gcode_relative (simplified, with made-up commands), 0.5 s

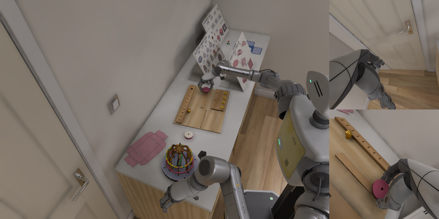R 418 -779 48, 0 -1 -100, 100 1 0, 49, tips 13 17 134, 26 83 135, 7 82 135, -11 45 61. L 569 248 414, 0 0 -100, -96 -29 0, 104, tips 9 10 133, 25 -112 135, 6 -113 135, -11 -113 131. Base. Camera 531 625 1310, 11 -68 -73, -99 -8 -7

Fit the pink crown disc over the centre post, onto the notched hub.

T1 G91 G1 X3.4 Y14.7 Z8.5 A0.0 B0.0 C0.0 S34.9
T1 M100 (ring) 0.0 2.2 -1.1
